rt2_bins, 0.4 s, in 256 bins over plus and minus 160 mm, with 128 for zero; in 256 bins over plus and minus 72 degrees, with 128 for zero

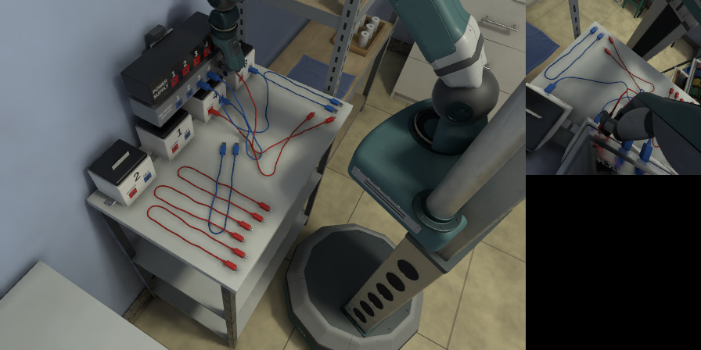R 588 222 165, 59 13 -80, -78 -18 -61, 0, tips 44 60 110, 20 46 121, 5 40 64. Base. Camera -109 656 841, 42 -38 -82, -61 -79 5

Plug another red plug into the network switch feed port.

0 126 128 128 128 128 128 255 128 128 128 128 128 128 128 128 128 128 128 128
